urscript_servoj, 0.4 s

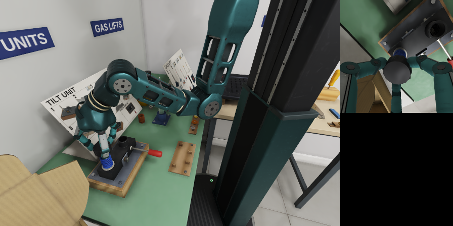R joints -16 3 122 -14 -79 -164, 459 78 175, 14 0 -99, -99 4 -14, 42, tips 0 -28 151, 26 15 151, -26 15 151. Torso joints 758. Base. Camera 281 431 529, -8 -82 -57, -99 10 -1
servoj([-0.2830, 0.0532, 2.1251, -0.2370, -1.3718, -2.8674])
rq_move(182)
set_thumb([0.000, -0.028, 0.151])
set_index([0.026, 0.015, 0.151])
set_middle([-0.026, 0.015, 0.151])
set_torso([0.758])
set_base([0.000, 0.000, 0.0000])

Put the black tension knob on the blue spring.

servoj([-0.2832, 0.0379, 2.0983, -0.2403, -1.3229, -2.8551])
rq_move(208)
set_thumb([0.000, 0.003, 0.135])
set_index([-0.011, -0.006, 0.127])
set_middle([0.011, -0.006, 0.127])
